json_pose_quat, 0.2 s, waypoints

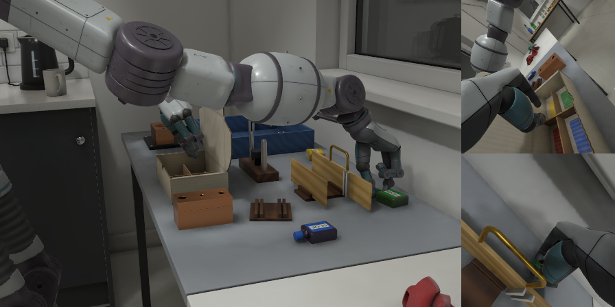R 923 -181 23, 3 -19 -98, 94 34 -3, 9, tips 22 37 153, 23 79 155, 9 54 93. L 497 -23 95, 37 -9 -93, -29 93 -20, 6, tips 22 -40 153, 24 -77 155, 9 -54 93. Base. Camera 460 -1279 440, 10 96 -27, 99 -11 -3
{"right": {"position": [0.923, -0.181, 0.023], "rotation": [0.067, 0.571, 0.815, -0.067], "gripper": 0.009, "thumb": [0.022, 0.037, 0.153], "index": [0.023, 0.079, 0.155], "middle": [0.009, 0.054, 0.093]}, "left": {"position": [0.497, -0.023, 0.095], "rotation": [0.177, -0.165, 0.967, -0.075], "gripper": 0.006, "thumb": [0.022, -0.040, 0.153], "index": [0.024, -0.077, 0.155], "middle": [0.009, -0.054, 0.093]}, "base": [0.000, 0.000, 0.000]}

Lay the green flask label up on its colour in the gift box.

{"right": {"position": [0.923, -0.182, 0.021], "rotation": [0.066, 0.571, 0.816, -0.069], "gripper": 0.004, "thumb": [0.022, 0.039, 0.153], "index": [0.024, 0.073, 0.155]}, "left": {"position": [0.498, -0.023, 0.095], "thumb": [0.022, -0.039, 0.153], "middle": [0.009, -0.055, 0.092]}}
